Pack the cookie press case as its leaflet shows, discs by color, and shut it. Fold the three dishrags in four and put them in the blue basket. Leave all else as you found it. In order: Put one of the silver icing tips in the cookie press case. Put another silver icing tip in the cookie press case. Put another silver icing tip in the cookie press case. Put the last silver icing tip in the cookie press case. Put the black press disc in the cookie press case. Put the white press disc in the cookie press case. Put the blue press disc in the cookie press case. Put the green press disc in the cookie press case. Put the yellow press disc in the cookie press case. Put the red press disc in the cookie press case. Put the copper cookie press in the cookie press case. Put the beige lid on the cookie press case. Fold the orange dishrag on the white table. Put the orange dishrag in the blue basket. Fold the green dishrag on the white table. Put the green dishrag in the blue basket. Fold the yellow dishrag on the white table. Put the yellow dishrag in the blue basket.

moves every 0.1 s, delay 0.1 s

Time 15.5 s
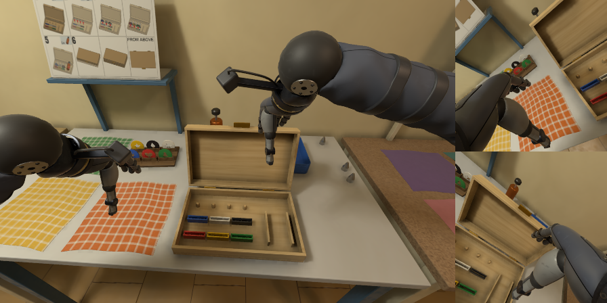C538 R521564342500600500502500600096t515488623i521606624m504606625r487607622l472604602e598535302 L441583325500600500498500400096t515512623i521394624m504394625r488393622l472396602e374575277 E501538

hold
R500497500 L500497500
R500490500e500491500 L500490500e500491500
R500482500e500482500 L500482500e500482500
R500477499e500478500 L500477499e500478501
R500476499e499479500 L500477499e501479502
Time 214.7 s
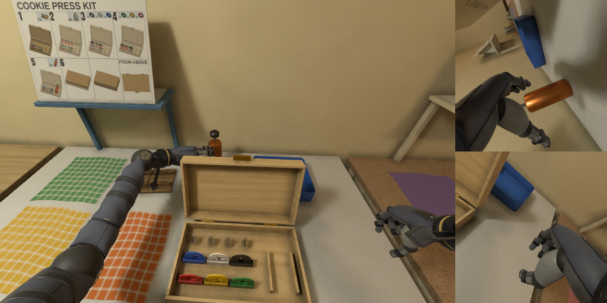C538 R594610311500600500502500600027t515518624i515576625m506544575r490540566l478539559e636542220 L469623404526537589404500528096t515512623i521395624m504394625r488394622l472397603e420610293 E501538

Re499512496 L500514499e500515500
Re499510497 L500512500e500512500
R500501500e499508498 L500509500e500509500
R500501500e500505499 L499506500e500506500
hold
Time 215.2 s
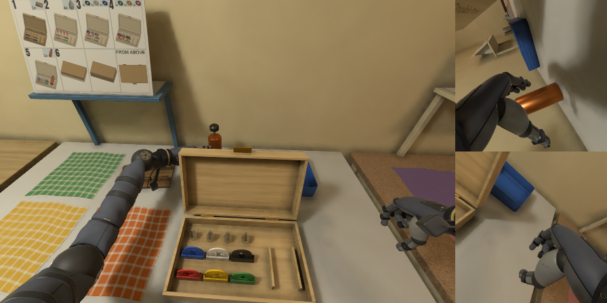C538 R594605311500600499502501600027t515518624i515576625m506544575r490540566l478539559e636541219 L469623404526537589404500528096t515512623i521395624m504394625r488394622l472397603e420610293 E501538

L500501500
hold
hold
L503501500
L506501500
L508502499
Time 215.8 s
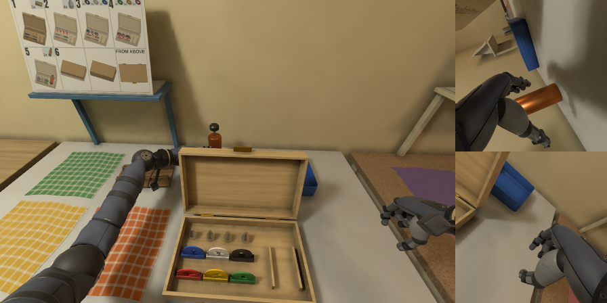C538 R594605311500600499502501600027t515518624i515576625m506544575r490540566l478539559e636541219 L470623404526537589404500528096t515512623i521395624m504394625r488394622l472397603e421611293 E501538

L511502499
L514503500
L516504501
L516504504
L515503507
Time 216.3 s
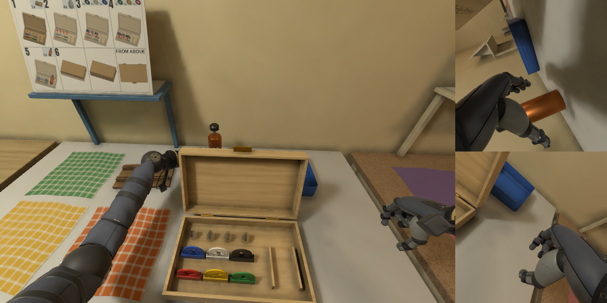C538 R594605311500600499502501600027t515518624i515576625m506544575r490540566l478539559e636541219 L477625405526537589404500528096t515512623i521395624m504394625r488394622l472397603e425611294 E501538

L513502510
L509502513499500500500
L507501516
L506500516
L506500514
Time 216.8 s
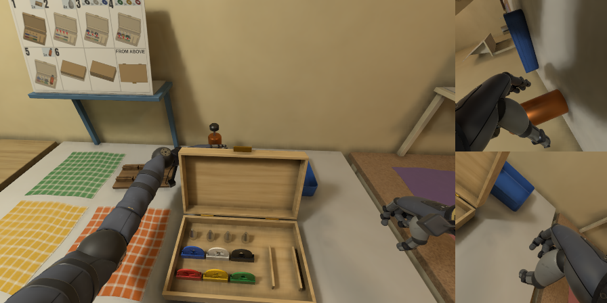C538 R594605311500600499502501600027t515518624i515576625m506544575r490540566l478539559e636541219 L483626412526538589404500528096t515512623i521395624m504394625r488394622l472397603e433605301 E501538

L504501512
L503500509
L502500506
hold
hold
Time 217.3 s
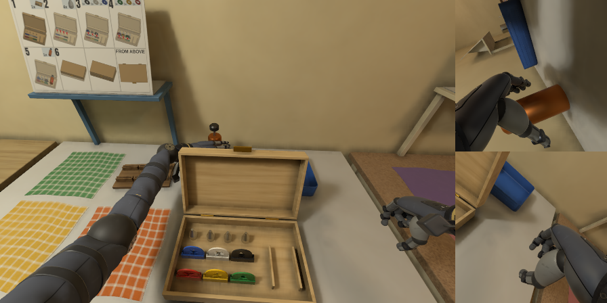C538 R594605311500600499502501600027t515518624i515576625m506544575r490540566l478539559e636541219 L484626417526538589404500528096t515512623i521395624m504394625r488394622l472397603e437600305 E501538

L500500500
hold
Lt500497501i500504501m500505500r500504500l500504502
Lt500496501i500505501r500505500
Li500506501m500506500r500505500l500505502
Lt500494500i500505500m500505500r500505500l500505502
Lt500494500i500505500m500506500r500505500l500505502
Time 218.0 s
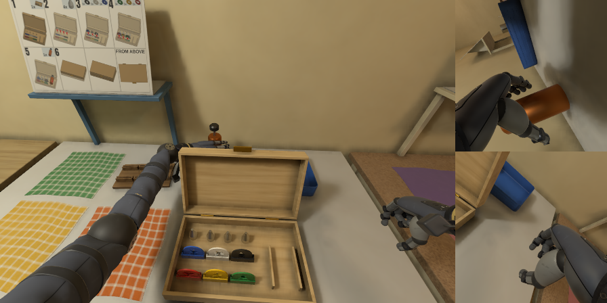C538 R594605311500600499502501600027t515518624i515576625m506544575r490540566l478539559e636541219 L484626417526538589404500528091t515507624i521402626m504400625r488400622l473407608e437600305 E501538

Lt500495500i500504500m500506500r500505500l500506502
Lt499494500i500504500m500505500r500505500l499505501
Lt499494500i500504500m500505500r500505500l499503500
Lt500494500i500504500m500505500r500505500l499499499
Lt500495500i500504500m500505500r500505500l499493498
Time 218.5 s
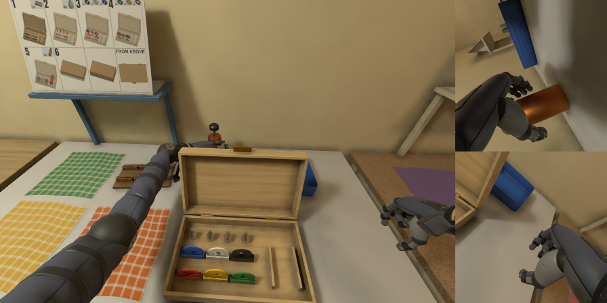C538 R594605311500600499502501600027t515518624i515576625m506544575r490540566l478539559e636541219 L485626417526538589404500528073t515497624i521409625m504409625r488408622l473417611e437600305 E501538

Lt500495500i500504500m500505500r500505500
Lt500495500i500504500m500505500r500505500
Lt500495500i500504500m500505500r500505500
Lt500495500i500504500m500505500r500505500
Lt500495500i500504500m500505500r500505500
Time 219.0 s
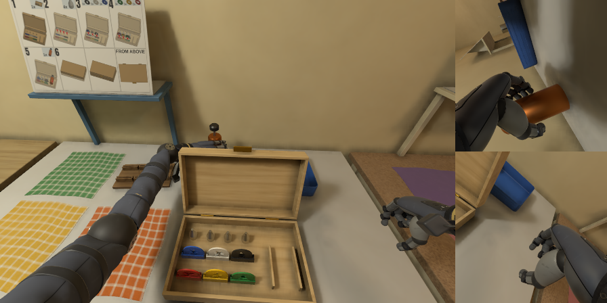C538 R594605311500600499502501600027t515518624i515576625m506544575r490540566l478539559e636541219 L484626417526538589404500528059t515490624i521415625m504417625r488416622l472411609e437600305 E501538

Lt500496500i500505500m500505500r500505500
Lt500496500i500505500m500501500r500505500
Lt500501500i500505500m500499500r500505500
Lt500499500i501500500m500501500r499500500
Lt501486498i500506499m500504499r500501500
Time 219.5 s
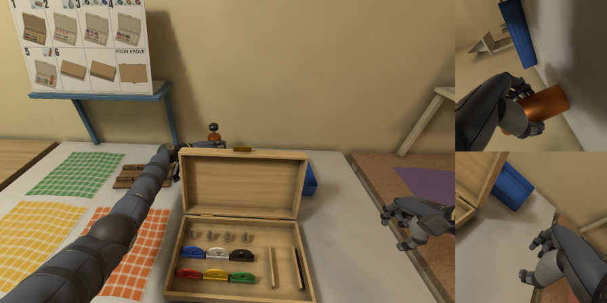C538 R594605311500600499502501600027t515518624i515576625m506544575r490540566l478539559e636541219 L484626417526538589404500528054t515489624i521420626m504419625r488421622l472411609e437600305 E501538

Lt502471495i500512498m500508499r500503499l500499500
Lt503463491i499518497m500510498r500505499l501500500
Lt503465491
Lt503464490i500520496m500512497l500501500
hold
Lr501506499
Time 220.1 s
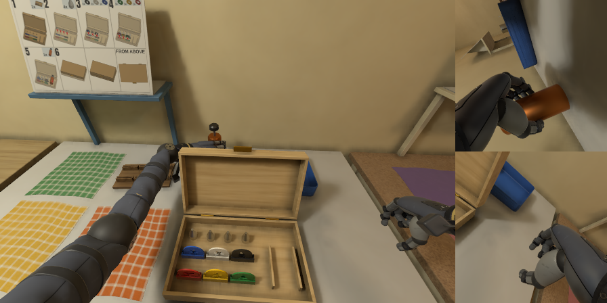C538 R594605311500600499502501600027t515518624i515576625m506544575r490540566l478539559e636541219 L484626417526538589404500528049t515485624i521421625m504420625r487420622l473412609e437600305 E501538

Lm501512498l500501500
hold
hold
Ll500501500
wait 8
L500494500
L499486499
L498477498
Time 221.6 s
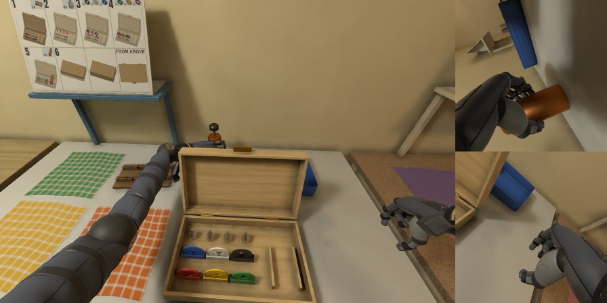C538 R594605311500600499502501600027t515518624i515576625m506544575r490540566l478539559e636541219 L484626417526538589404500528049t517485624i522421625m504421625r488421621l473414609e437600305 E501538

L496471497
L490469493497501500500
L481471488494501502500t499464489i499520496l500501500
L473477483491501503500
L468482479488501503500
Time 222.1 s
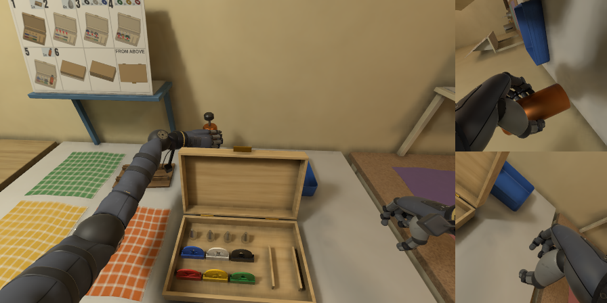C538 R594605310500600499502501600027t515518624i515576625m506544575r490540566l478539559e635541219 L478611412526544586404500529049t517485624i521421625m504421625r488421621l473415609e426599304 E501538

L467484478487501504500
L467484478487502504500
L467486478487502503500e473486498
L467488478487501503500
L469490479486499503500
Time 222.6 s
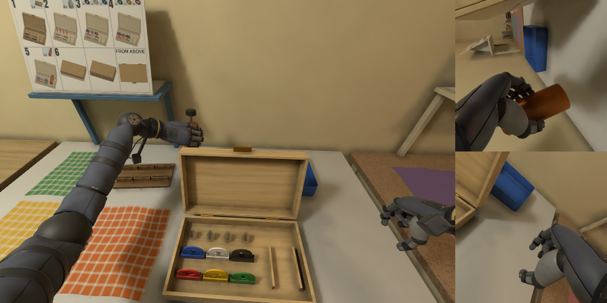C538 R594605310500600499502501600027t515518624i515576625m506544575r490540566l478539559e635541219 L460603400524565572405500531049t517485624i521421625m504421625r488421621l473415609e411593302 E501538

L473493480486497503500t499465490m500512497l500501500
L476495481486495503500
L478496481486494502500
L478497481486494502500
L477498480486494503500
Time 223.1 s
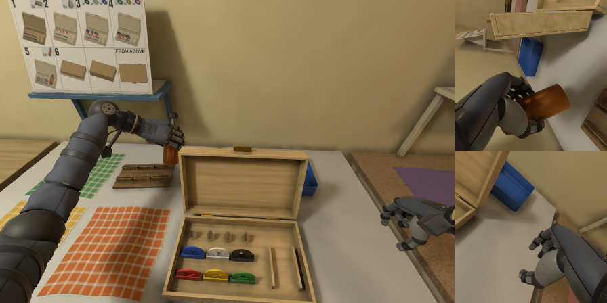C538 R594605311500600499502501600027t515518624i515576625m506544575r490540566l478539559e636541219 L446601388515583554403503523049t516485624i521421625m504421625r488421621l473416609e402589299 E501538

L477499480485493503500
L478499480485493502500
L478499480486494502500
L480499479486494503500
L483500478486494503500t498465490m501512497l500501500
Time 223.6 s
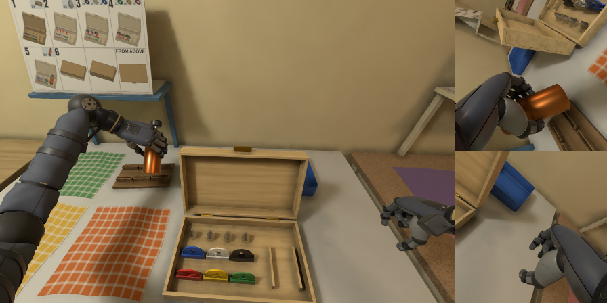C538 R594605311500600499502501600027t515518624i515576625m506544575r490540566l478539559e636541219 L433602376505595530401502510049t516485624i521421625m504421625r488421621l473416609e396586296 E501538

L485500476486494502500
L489500469487496501500
L491500463488498501500
L495500460489500501500e478498479
L500500460490500500500e477496478
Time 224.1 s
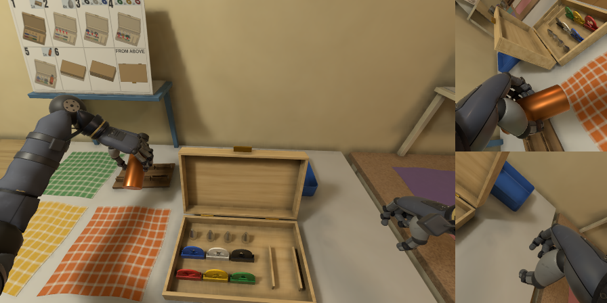C538 R594605310500600499502501600027t515518624i515576625m506544575r490540566l478539559e636541219 L426602358501600506400500502049t514485624i521421625m504420625r488420621l473417609e387586288 E501538

L503501459490500500500
L505501459490500500500e482499479
L506500460491500500500t502465490i499519497l500501500e480493478
L509501460490500500500e484495480
L516501463490501499500
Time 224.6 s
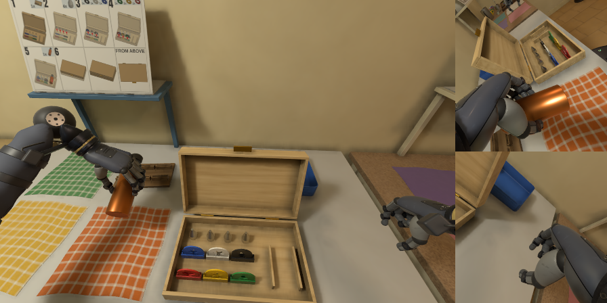C538 R594604310500600499502501600027t515518624i515576625m506544575r490540566l478539559e636541219 L428603335499599488400500502049t514485624i521421625m504420625r488420621l473418609e377584276 E501538

L523502467491501499500
L530502473493501498500
L535502479494501498500
L539502483495501498500
L540502486496501498500
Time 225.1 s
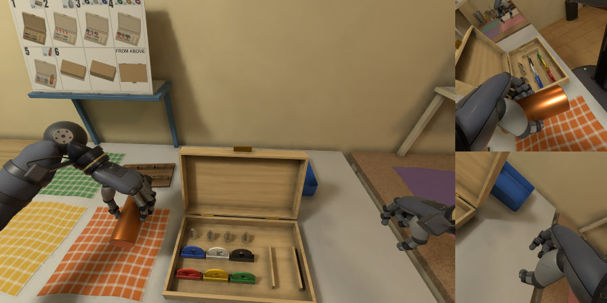C538 R594604311500600499502501600027t515518624i515576625m506544575r490540566l478539559e636541219 L444604319501597474400502504049t514485624i521421625m504420625r488420621l473418609e379589276 E501538

L540502488496501498500
L540502487496500499500
L540503487496500499500
L540503487496501498500
L540502488496501498500
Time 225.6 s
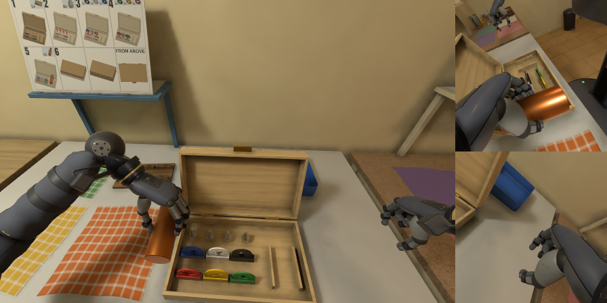C538 R594604311500600499502501600027t515518624i515576625m506544575r490540566l478539559e636541219 L466606312503594467400505505049t514485624i520421625m504420625r488420621l473418609e389595284 E501538

L540502490497501498500
L541502492498501498500
L542501493499500499500
L542501495t503465490r501505500l500501500
L542501496
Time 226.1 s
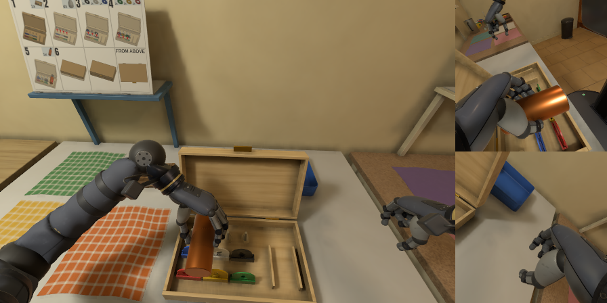C538 R594604311500600499502501600027t515518624i515576625m506544575r490540566l478539559e636541219 L489607307504592462400507506049t514485624i520421625m504420625r488420621l473418609e405600293 E501538

L541501497
L542501498
L542501498
L542501498
L542501498
